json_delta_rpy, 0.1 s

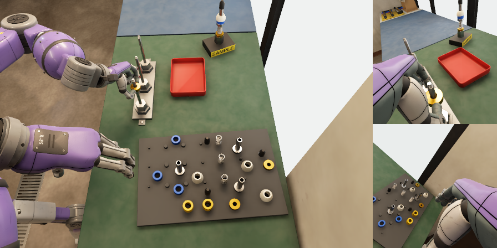R 417 -46 381, 0 0 -100, 100 0 0, 96, tips 15 -12 123, 21 106 124, 4 106 125, -13 107 122. L 473 315 127, 35 -13 -93, -34 -94 0, 16, tips 17 -24 107, 17 -67 109, 7 -44 68, -10 -41 60. Base. Camera 559 -249 806, 6 51 -86, 98 -18 -4

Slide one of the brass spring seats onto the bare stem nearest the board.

{"left": {"position": {"x": 0.0, "y": 0.0, "z": -15.7}, "grip": 0.14}}
